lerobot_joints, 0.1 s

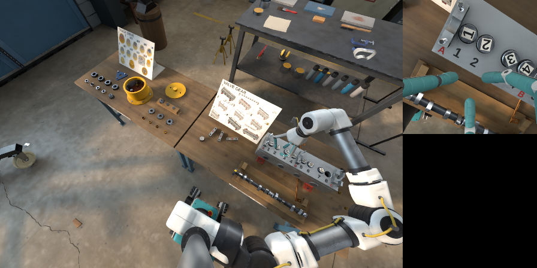R joints 109 50 -92 90 -81 100 -43, 550 -227 234, 0 -1 -100, -10 -99 1, 38, tips 0 -25 200, 21 13 200, -22 13 200. Torso joints 308. Base. Camera 93 19 1013, 39 21 -90, 46 -89 -1
{"j1.pos": 108.7, "j2.pos": 49.7, "j3.pos": -91.5, "j4.pos": 90.2, "j5.pos": -81.2, "j6.pos": 100.0, "j7.pos": -43.0, "grip.pos": 22, "thumb_x.pos": 0.0, "thumb_y.pos": -25.5, "thumb_z.pos": 199.6, "index_x.pos": 21.5, "index_y.pos": 13.3, "index_z.pos": 199.5, "middle_x.pos": -21.9, "middle_y.pos": 12.8, "middle_z.pos": 199.7, "t1.pos": 308.1, "forward.pos": 0.0, "left.pos": 0.0, "turn_left.pos": 0.0}

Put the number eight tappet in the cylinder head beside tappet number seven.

{"j1.pos": 106.6, "j2.pos": 40.8, "j3.pos": -91.0, "j4.pos": 92.2, "j5.pos": -80.4, "j6.pos": 97.1, "j7.pos": -32.1, "grip.pos": 22, "thumb_x.pos": 0.0, "thumb_y.pos": -25.4, "thumb_z.pos": 199.7, "index_x.pos": 21.7, "index_y.pos": 13.3, "index_z.pos": 199.6, "middle_x.pos": -21.4, "middle_y.pos": 13.2, "middle_z.pos": 199.8, "t1.pos": 308.1, "forward.pos": 0.0, "left.pos": 0.0, "turn_left.pos": 0.0}
